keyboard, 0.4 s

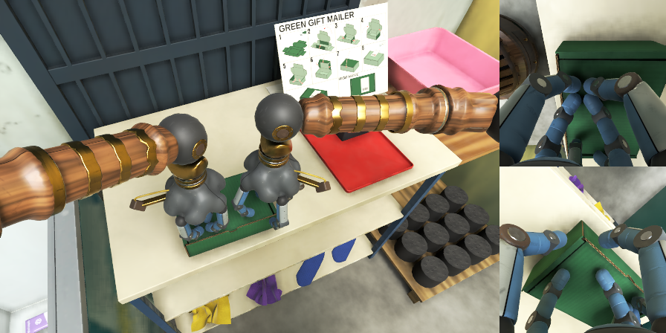R 40 624 372, -3 100 -1, -93 -3 -36, 64, tips 0 -42 179, 41 0 178, 0 41 178, -41 0 179. L -111 626 327, -1 100 0, -91 0 41, 12, tips 0 15 178, 17 0 178, 0 -17 178, -15 0 178. Base. Camera 1530, 0 78 62, 100 0 0

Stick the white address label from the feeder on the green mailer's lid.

R> d25 r36 w14 i5 q3 x24 thumb 0 13 0 index -12 0 1 middle 0 -13 1 ring 13 0 0 L> z7 thumb 0 2 1 middle 0 -1 1 ring -1 0 0
